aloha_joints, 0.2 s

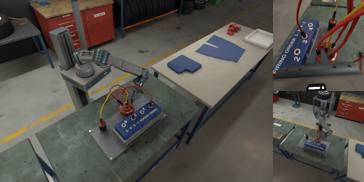R joints 21 59 53 100 96 -93 -29, 583 -24 188, 6 -71 -70, -100 -8 0, 14. Torso joints 570. Base. Camera 1025 -706 1117, -36 60 -71, 84 55 4
[0.375, 1.032, 0.934, 1.745, 1.669, -1.618, -0.506, 0.13, 0.570, 0.000, 0.000, 0.000]

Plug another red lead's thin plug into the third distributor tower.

[0.384, 1.033, 0.926, 1.748, 1.659, -1.608, -0.516, 0.00, 0.570, 0.000, 0.000, 0.000]
